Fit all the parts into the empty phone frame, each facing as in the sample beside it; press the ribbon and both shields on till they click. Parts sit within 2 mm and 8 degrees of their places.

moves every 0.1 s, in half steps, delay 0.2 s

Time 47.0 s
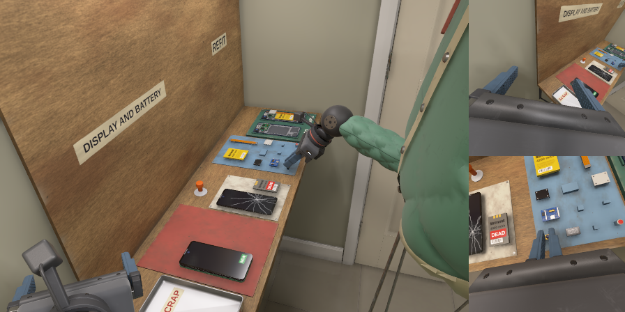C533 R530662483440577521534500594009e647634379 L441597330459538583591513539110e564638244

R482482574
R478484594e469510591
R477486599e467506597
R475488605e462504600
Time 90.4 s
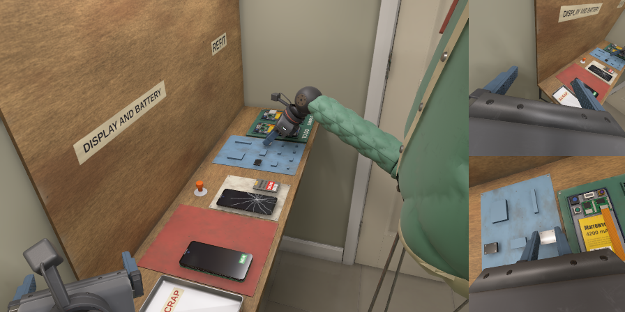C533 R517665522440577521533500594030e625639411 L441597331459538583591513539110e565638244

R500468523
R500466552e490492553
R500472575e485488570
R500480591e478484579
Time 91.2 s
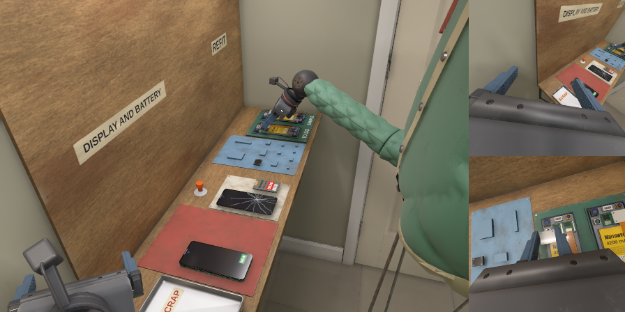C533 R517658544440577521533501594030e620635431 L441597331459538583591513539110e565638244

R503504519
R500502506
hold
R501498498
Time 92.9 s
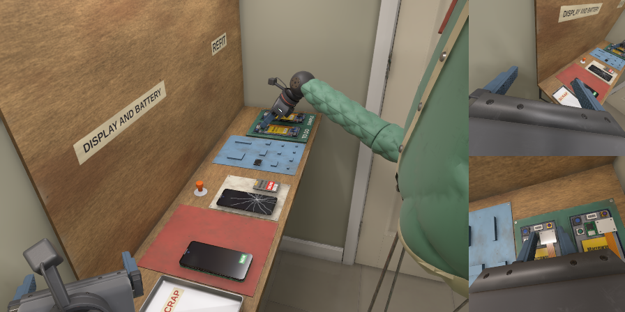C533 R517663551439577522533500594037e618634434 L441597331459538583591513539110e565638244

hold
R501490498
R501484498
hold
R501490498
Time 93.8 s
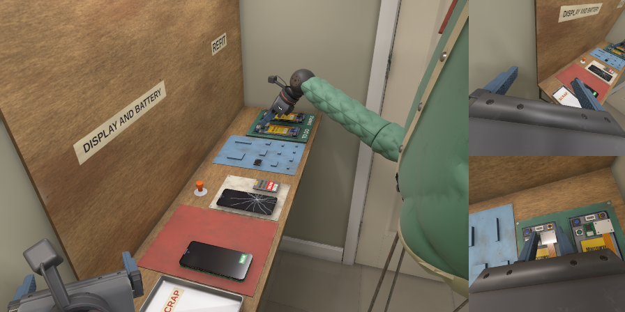C533 R516661551439577522533500594036e618634434 L441597331459538583591513539110e565638244

hold
hold
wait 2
R501500498
R501504498
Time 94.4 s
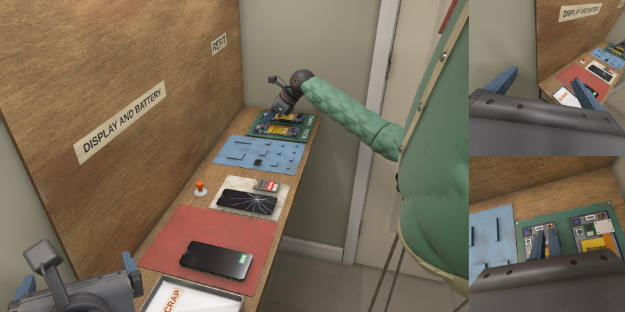C533 R516661551439577521533500594009e618634434 L441597331459538583591513539110e565638244

R501508498
R501508498
R501512498
R501518498
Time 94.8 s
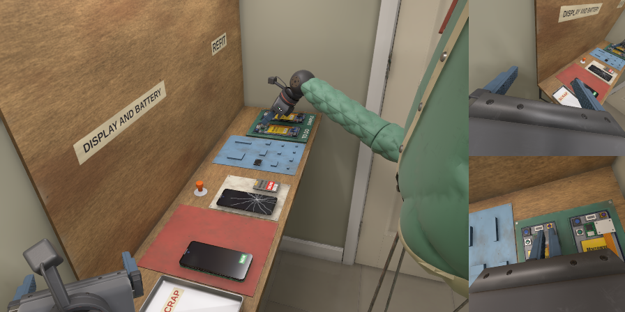C533 R516662551439576522533500594009e617634434 L441597330459538583591513539110e565638244

R501522498
R501524498
hold
hold
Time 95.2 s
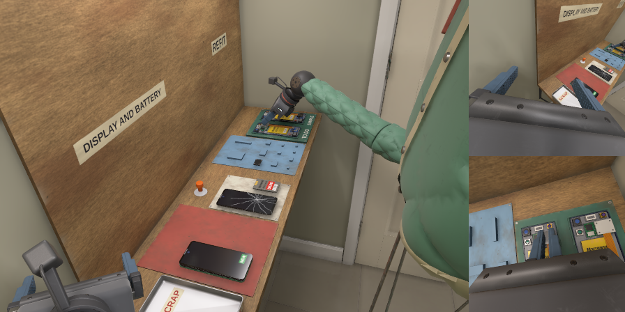C533 R516662551438576522533499594009e617634434 L441597330459538583591513539110e564638244

hold
R501528498
R501532498
hold
hold
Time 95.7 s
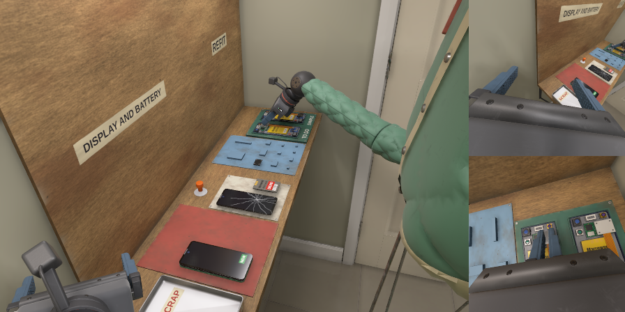C533 R516662551438575522533499594009e617635434 L441597330459538583591513539110e564638244

hold
R501526498
R501520498
R501504498
R498486491497500497532e505496505
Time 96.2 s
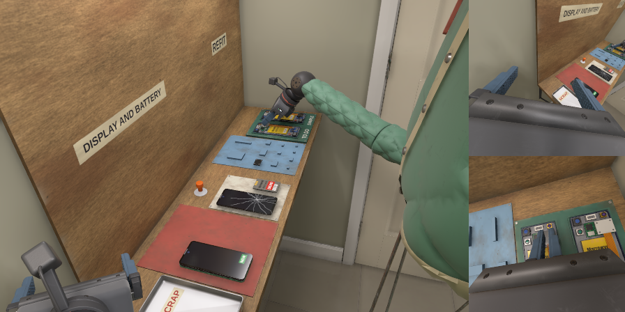C533 R516662551438575522533499594009e617635434 L441597330459538583591513539110e564638244

R493474465e510502486
R490466431e513510462
R488474401e513518437
R483480388e512518427
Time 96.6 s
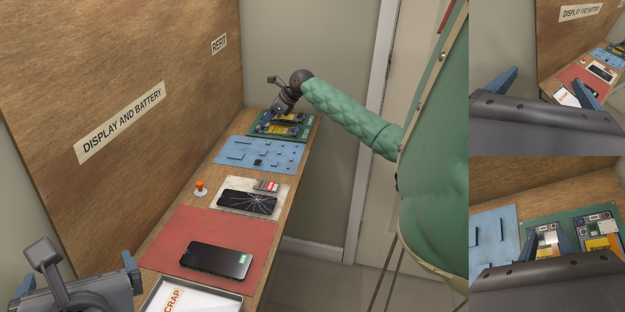C533 R515660548439577521533501594041e618635433 L441597331459538583591513539110e564638244

R481492387e509516422
R481498387500500500500e506516419
R481502389e506514417
R480504391e506512417
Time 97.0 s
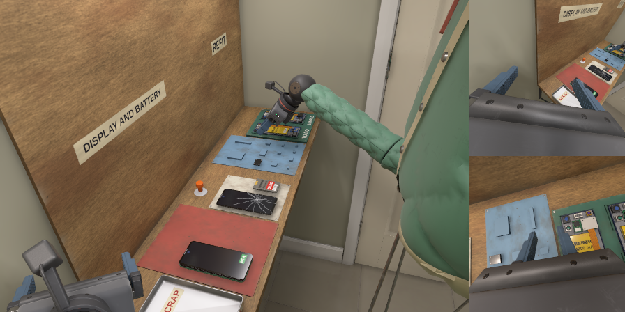C533 R512657525439577522534500594041e621638419 L441597330459538583591513539110e565638244

R484506394e505508421
R486508401e504506424
R489508420e502504438
R490508439e501502452
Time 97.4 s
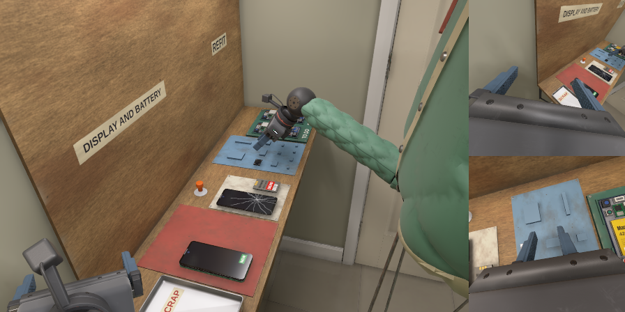C533 R508658504440577522534500594041e623641401 L441597331459538583591513539110e565638244

R494510461e500502469
R496508478e498502483
R500506492
R501502496
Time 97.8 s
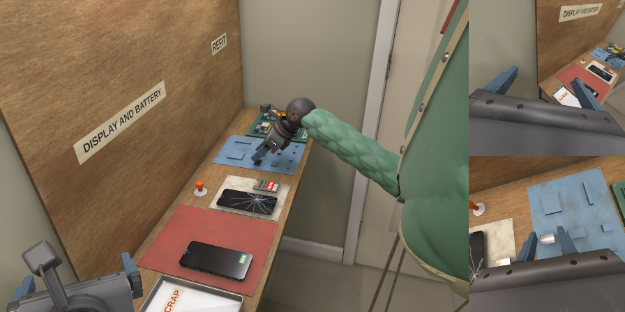C533 R506661492440577522534500594041e623641390 L441597330459538583591513539110e564638244

hold
hold
hold
hold
hold
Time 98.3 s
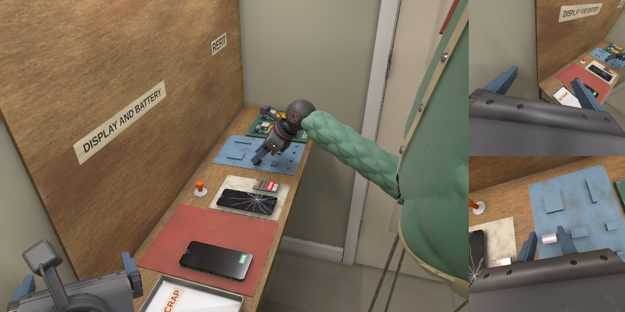C533 R506661492440577521533500594041e624641389 L441597330459538583591513539110e564638244

R502498501
hold
R502498501
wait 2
R502504499
R501510498
R501514498
R500512500
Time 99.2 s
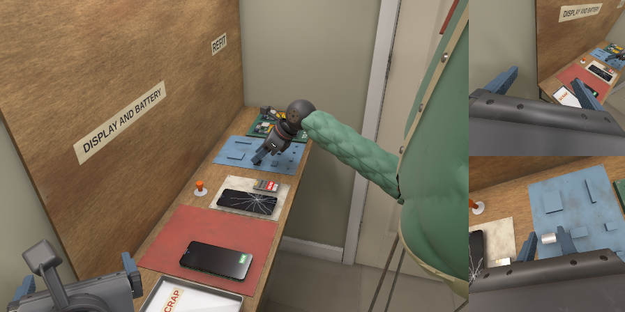C533 R506662492440577521533500594041e624641389 L441597330459538583591513539110e564638244

hold
R502502499
hold
R502498499500500500487
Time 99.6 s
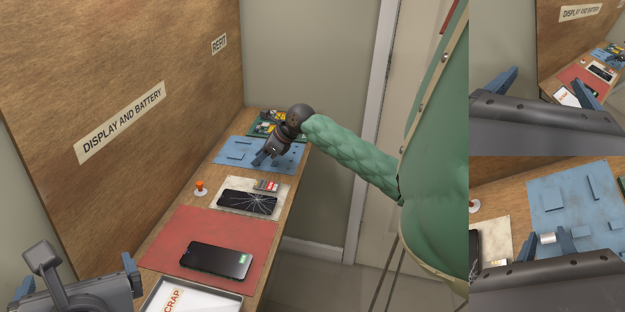C533 R506664492439577521533500594041e623641389 L441597330459538583591513539110e564638244

hold
hold
hold
hold
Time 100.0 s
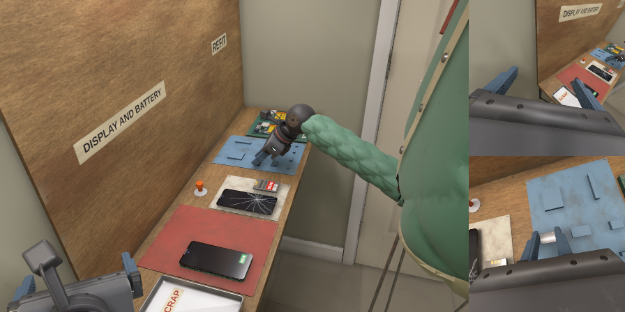C533 R506665492440577521533500594031e623641389 L441597330459538583591513539110e564638244

R502498501500500500496
hold
hold
R501498498
hold
hold
R501498498
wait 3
R501494498
R502488501
R508480508
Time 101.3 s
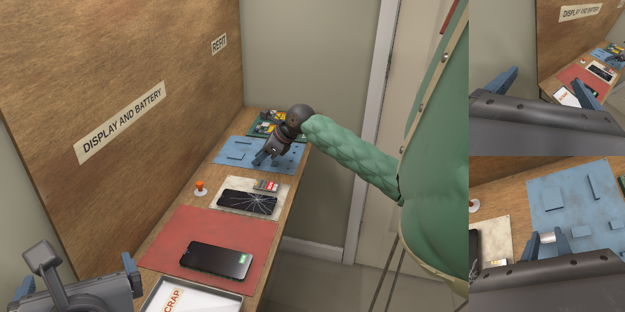C533 R506665492440577521533500594030e623641389 L441597330459538583591513539110e564638244

R519474522
R532474542e519494536
R546478560e526492549
R558482576e532490558
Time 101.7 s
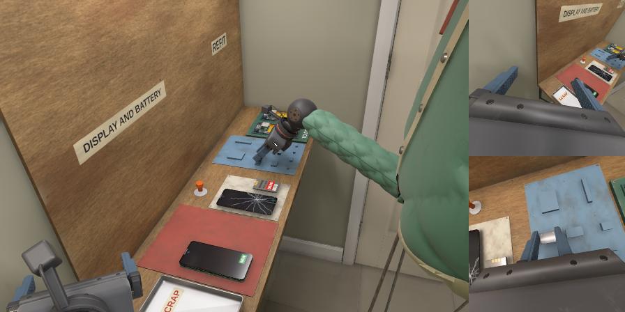C533 R509660496440577521533500594030e625641392 L441597330459538583591513539110e564638244

R563486582e530490558
R565488586e531486560
R565488588e529484560
R565492586e527484559
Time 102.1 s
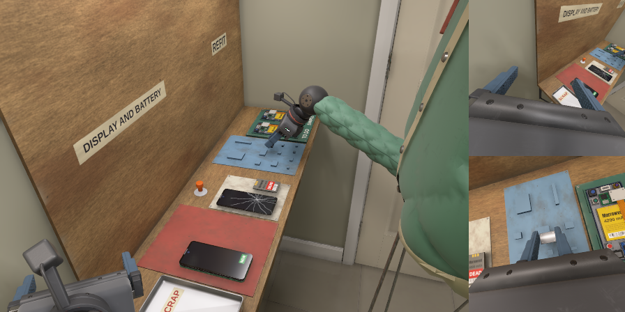C533 R521658513439577521533500594030e632638404 L441597331459538583591513539110e564638244

R565494586e526484557
R563498582e523484552
R555498573e518484547
R546502558e514486539
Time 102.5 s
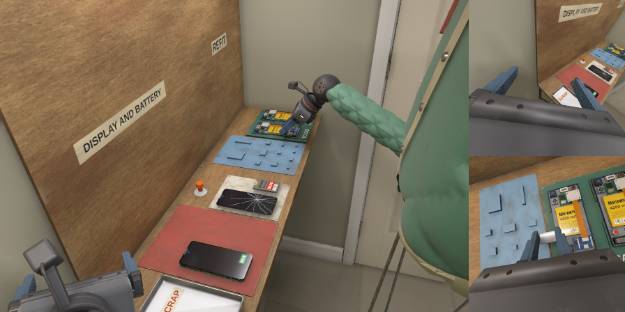C533 R534657531439577521533500594030e637635416 L441597331459538583591513539110e564638244

R537504546
R523504529
R514504516
hold
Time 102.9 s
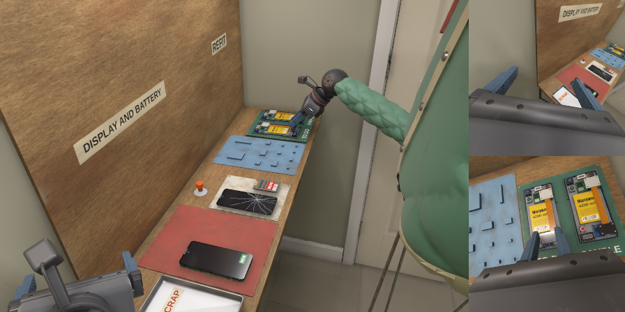C533 R542659541439577521533500594030e639633422 L441597331459538583591513539110e564638244

hold
R501498498
hold
hold
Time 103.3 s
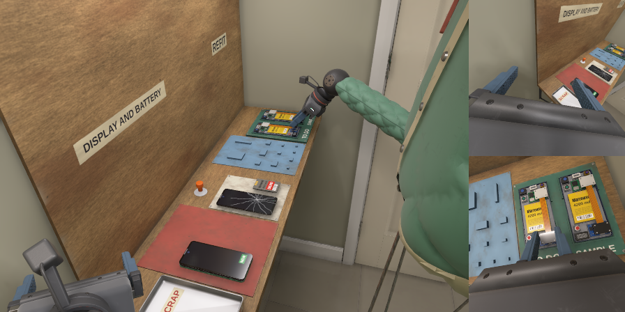C533 R543659542440577521533500594030e640632423 L441597331459538583591513539110e564638244

hold
hold
hold
R501494496
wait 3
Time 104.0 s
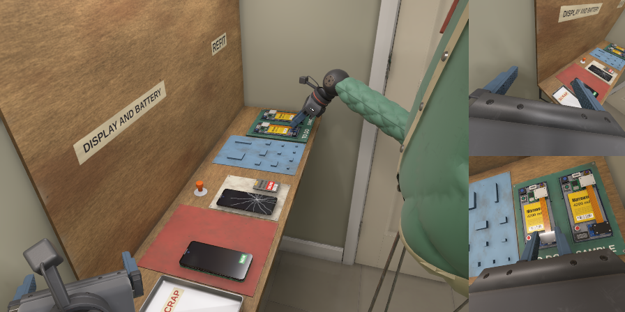C533 R543659542440577521533500594030e640632423 L441597331459538583591513539110e564638244

R502502499
R502506499
R501510498
R501510496
R501506496
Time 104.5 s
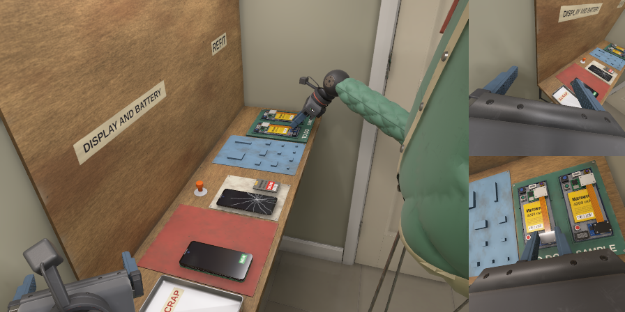C533 R543661542440577521533500594030e639633422 L441597331459538583591513539110e564638244

R501502498502500501510
R501498498500500500506
hold
hold
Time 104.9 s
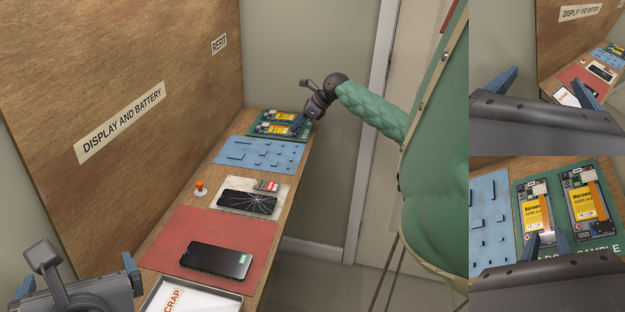C533 R543662542439577522533500594030e639633422 L441597331459538583591513539110e564638244

hold
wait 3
R501490496
R501486496
hold
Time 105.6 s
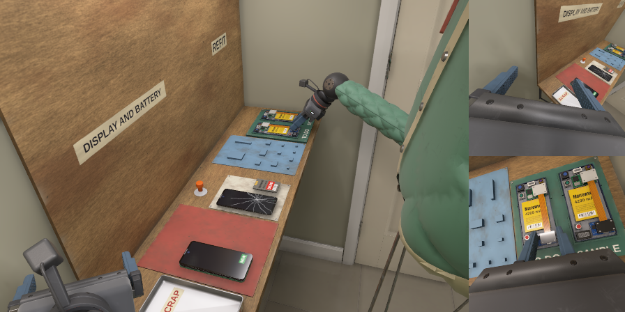C533 R543662542440577521533500594036e639633422 L441597331459538583591513539110e564638244

R502492499
R502494499502500501473
hold
hold
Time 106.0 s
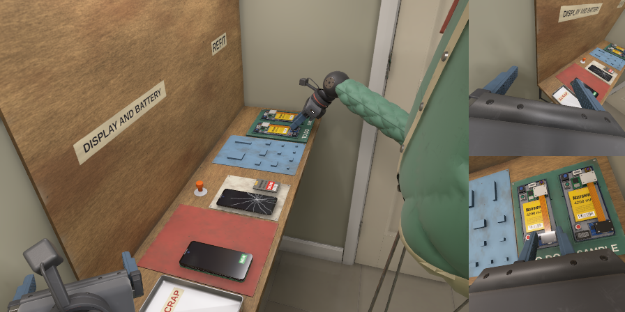C533 R543661542440577521533500594036e639633422 L441597331459538583591513539110e564638244

hold
hold
hold
hold
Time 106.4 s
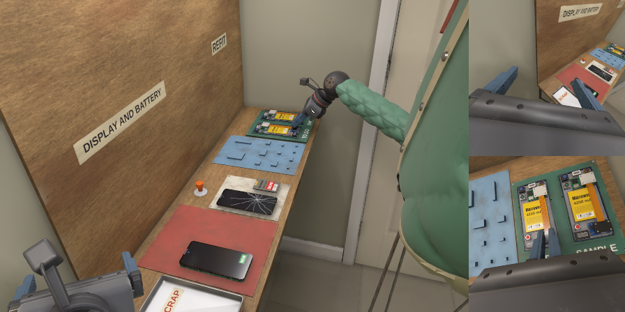C533 R543661542439577522533500594009e639633422 L441597331459538583591513539110e564638244

R501500498
R501504496
R501506496
R501506498
R501510498
R501514498
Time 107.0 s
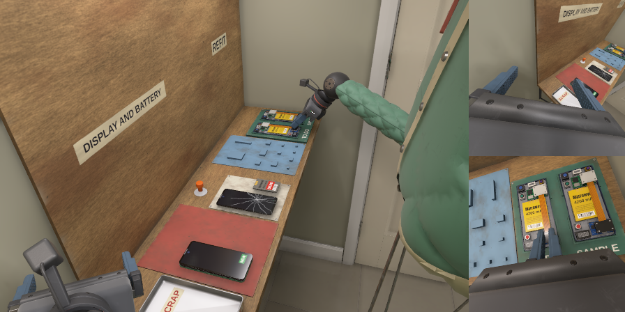C533 R543662542439576522533499594009e639633422 L441597331459538583591513539110e564638244

R501518498
R499522498
R499522498
hold
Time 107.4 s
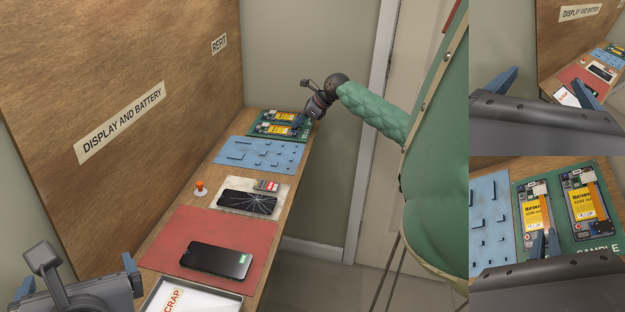C533 R543662542439576522533499594009e639633421 L441597330459538583591513539110e564638244

hold
R499518498
R499510498
R499496498
R501476496498500499540e508494508
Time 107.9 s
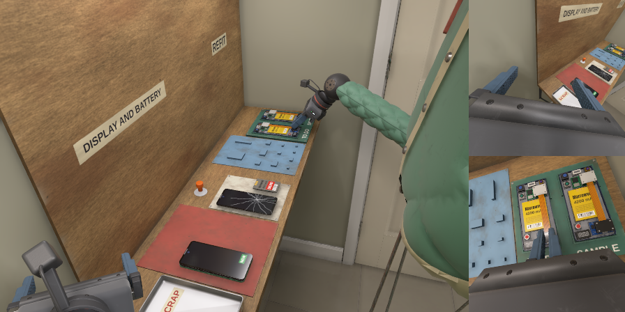C533 R543662542439576523533499594009e639633421 L441597330459538583591513539110e564638244

R513448491499500502540
R528424483503500505540
R538416475504500509540
R543418472504500509540
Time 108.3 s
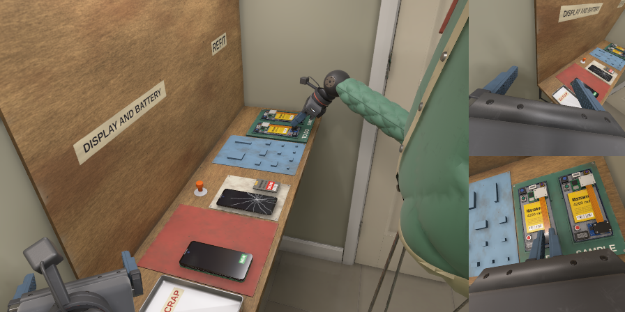C533 R544656542439576522534500594030e642632421 L441597331459538583591513539110e564638244

R540436476502500507540
R534452480502500507530
R524474488
R515488492
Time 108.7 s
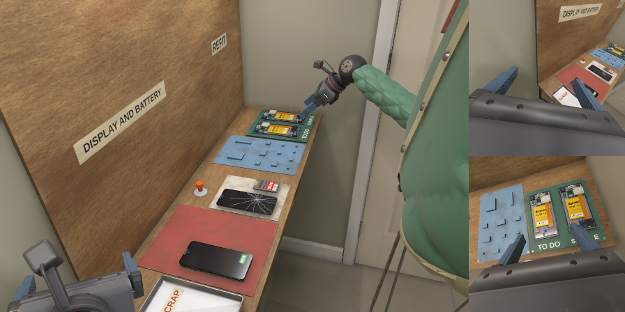C533 R552642536435572524534500594109e648631416 L441597330459538583591513539110e564638244

hold
R504498495
hold
hold
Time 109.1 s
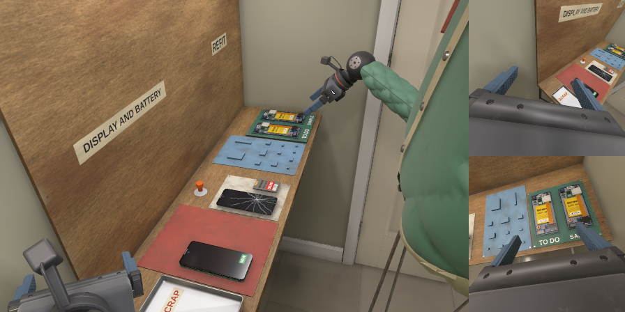C533 R555640535433571524534500594110e649631414 L441597331459538583591513539110e564638244

hold
hold
hold
hold
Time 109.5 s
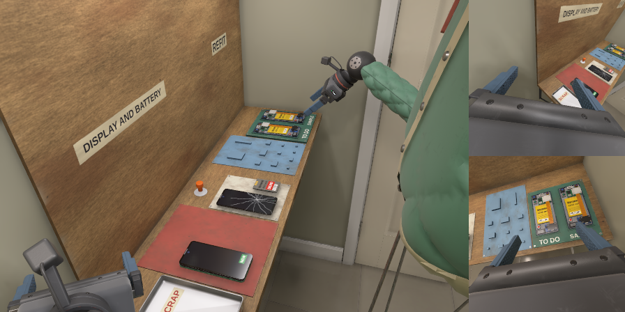C533 R555640535433571524534500594110e649631414 L441597331459538583591513539110e564638244

hold
hold
hold
hold
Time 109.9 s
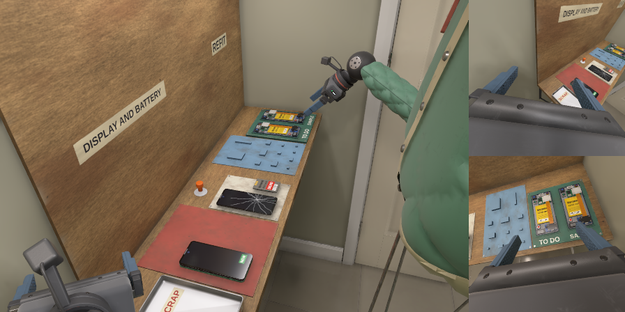C533 R555640535433571524534500594110e649631414 L441597331459538583591513539110e564638244

done
